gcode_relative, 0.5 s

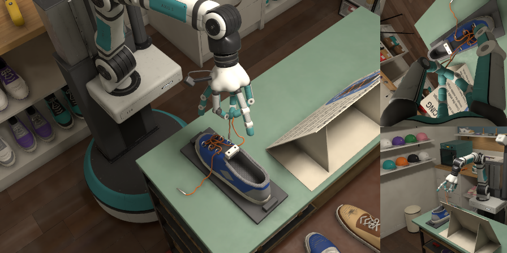R 627 33 245, 36 -23 -90, 0 97 -24, 0, tips 0 -6 135, 89 -29 145, 4 4 136, -7 4 134, -89 -29 145. Base. Camera 1087 -420 1114, -48 33 -81, 66 75 -8

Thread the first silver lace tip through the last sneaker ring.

G91 G1 X1.7 Y1.6 Z-3.8
